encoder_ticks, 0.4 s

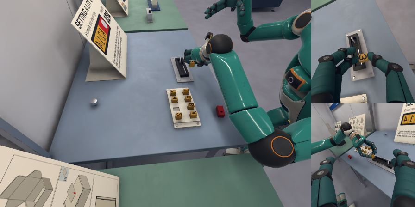R joints 45 53 32 124 -72 78 -93, 454 -217 230, 41 88 -23, 85 -46 -23, 126, tips 0 -75 146, 12 74 147, -12 74 147. L joints 92 45 -44 100 -98 66 -118, 556 -58 87, 20 -69 -70, -96 0 -28, 20, tips 0 18 146, 12 -24 146, -12 -15 147. Torso joints 380. Base. Camera 628 551 495, 10 -63 -77, -99 -16 0
2559,2653,2410,3454,1224,2931,992,126,0,-75,146,12,74,147,-12,74,147,3098,2556,1550,3183,937,2801,707,20,0,18,146,12,-24,146,-12,-15,147,380,0,0,2048

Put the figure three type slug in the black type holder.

2559,2654,2411,3454,1224,2931,992,126,0,-75,146,12,74,147,-12,74,147,3110,2537,1545,3105,942,2793,655,5,0,12,145,12,-24,147,-12,-7,145,380,0,0,2048
